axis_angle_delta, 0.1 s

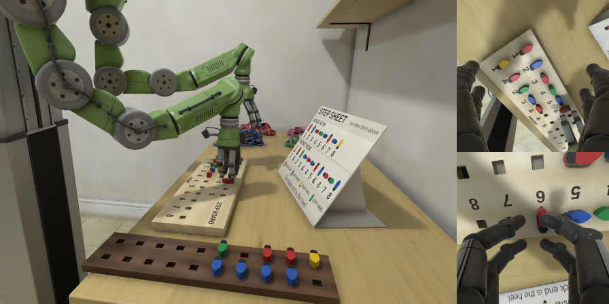R 471 67 69, 0 0 -100, 25 97 0, 16, tips 19 -16 146, 18 16 146, -18 17 146, -18 -16 146. L 520 313 188, 0 0 -100, 73 -68 0, 126, tips 18 74 147, 18 -74 147, -18 -74 147, -18 74 147. Base. Camera 457 -802 379, 1 96 -27, 100 -1 1

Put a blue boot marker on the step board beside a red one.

right position: 1.0 -4.1 0.6; rotation: 0.01 0.05 -1.00 10.0; gripper: 1.7; thumb: 0.0 -0.1 0.0; index: 0.0 0.1 0.0; middle: 0.0 0.1 0.0; ring: 0.0 0.0 0.0
left position: 0.0 0.0 0.0; rotation: 0.98 -0.19 -0.04 0.1
base: 0.0 0.0 0.0
